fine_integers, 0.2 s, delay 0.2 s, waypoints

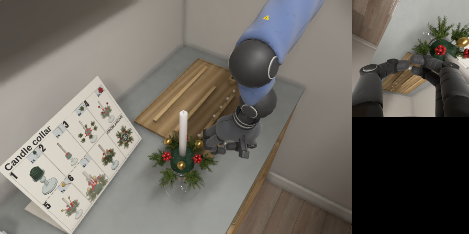R 571 -275 223, 24 -15 -96, 82 56 12, 2, tips 0 -14 159, 15 9 159, -15 12 161. Base. Camera 400 226 898, 38 -57 -73, -83 -56 0
57104,-27510,22344,13498,25134,-217,167,0,-1359,15863,1517,879,15897,-1517,1238,16109,0,0,0

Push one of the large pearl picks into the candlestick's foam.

60397,-18068,26344,12791,25297,-686,34,0,-1146,15761,1517,834,15987,-1517,837,15809,-3,10,7
